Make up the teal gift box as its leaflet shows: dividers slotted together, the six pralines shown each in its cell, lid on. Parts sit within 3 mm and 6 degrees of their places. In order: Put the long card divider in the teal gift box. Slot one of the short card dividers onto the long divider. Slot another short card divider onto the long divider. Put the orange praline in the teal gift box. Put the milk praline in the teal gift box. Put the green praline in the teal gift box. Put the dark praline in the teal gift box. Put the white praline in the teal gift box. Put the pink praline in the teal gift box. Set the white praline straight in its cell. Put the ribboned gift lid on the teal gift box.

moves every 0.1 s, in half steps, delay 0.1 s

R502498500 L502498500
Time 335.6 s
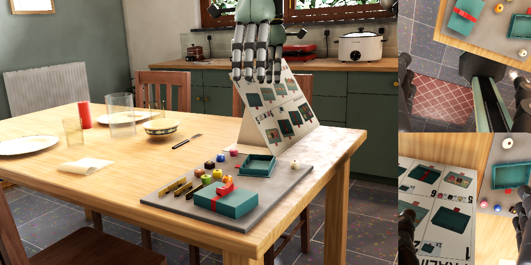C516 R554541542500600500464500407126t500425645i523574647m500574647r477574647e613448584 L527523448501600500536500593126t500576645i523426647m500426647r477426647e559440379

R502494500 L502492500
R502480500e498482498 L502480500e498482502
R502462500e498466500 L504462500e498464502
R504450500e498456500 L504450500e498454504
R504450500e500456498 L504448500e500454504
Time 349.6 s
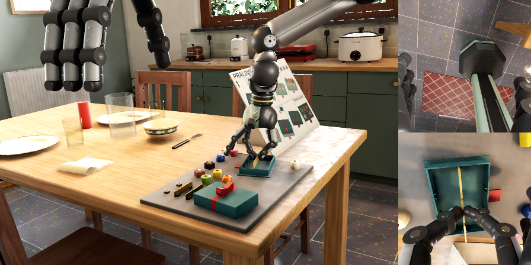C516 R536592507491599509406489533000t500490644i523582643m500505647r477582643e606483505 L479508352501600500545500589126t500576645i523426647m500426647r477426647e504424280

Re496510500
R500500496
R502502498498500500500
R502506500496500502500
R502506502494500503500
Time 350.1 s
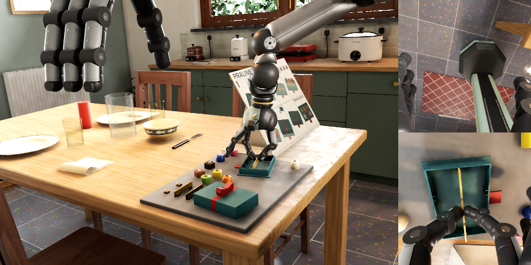C516 R536593507491599508406489533000t500490644i523582643m500505647r477582643e606484505 L479508352501600500545500589126t500576645i523426647m500426647r477426647e504424280

R502508500494500503500
R502508500
R502510498
R500508498
R500508498
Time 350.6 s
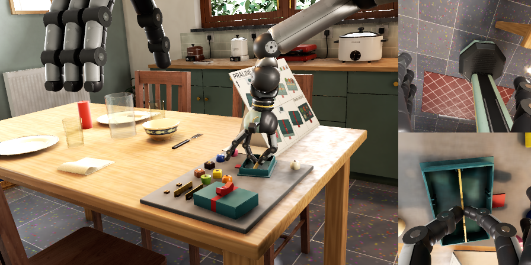C516 R536596507490599505406489534000t500490644i523582643m500505647r477582643e607486505 L479508352501600500545500589126t500576645i523426647m500426647r477426647e504424280

R502506498
R502504498
R502498498
hold
hold
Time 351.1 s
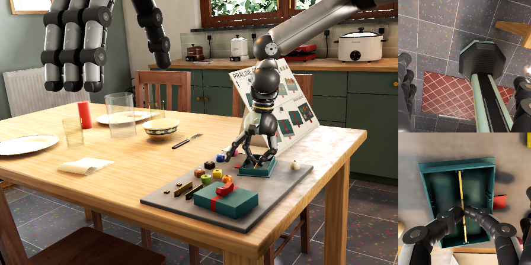C516 R536597507490599505406489534000t500490644i523582643m500505647r477582643e607486505 L479508352501600500545500589126t500576645i523426647m500426647r477426647e504424280

hold
hold
hold
Rt500503499m500495498
Rt500501500m500499500
Rt500499500m500501500
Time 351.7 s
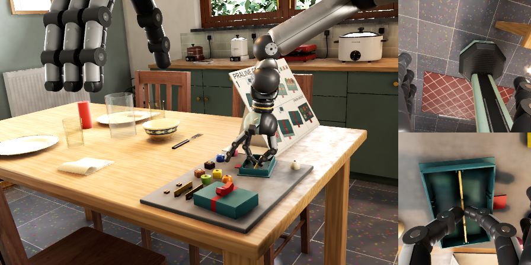C516 R536597507490599505406489534000t500490644i523582643m500505647r477582643e607486505 L479508352501600500545500589126t500576645i523426647m500426647r477426647e504424280

hold
Rt500498500m500501500
hold
Rt500496500m500504500
Rt500494500i500508495m500508499r500508495
